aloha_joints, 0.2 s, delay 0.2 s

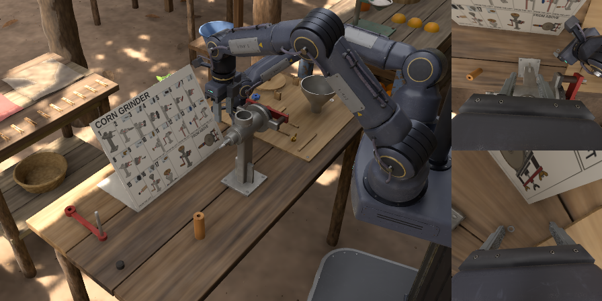R joints 11 83 42 64 105 -66 5, 587 -71 813, 1 -1 -100, 67 -74 1, 96. L joints -18 47 -6 72 -16 67 7, 567 107 1045, 0 0 -100, -25 -97 0, 43. Torso joints 597. Base. Camera 93 1148 1856, 32 -70 -64, -91 -41 -1
[-0.310, 0.818, -0.103, 1.257, -0.288, 1.164, 0.115, 0.39, 0.197, 1.447, 0.726, 1.122, 1.840, -1.148, 0.092, 0.87, 0.597, 0.000, 0.000, 0.000]

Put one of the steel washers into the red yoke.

[-0.310, 0.819, -0.103, 1.255, -0.288, 1.165, 0.115, 0.40, 0.198, 1.444, 0.723, 1.131, 1.832, -1.138, 0.101, 0.51, 0.597, 0.000, 0.000, 0.000]
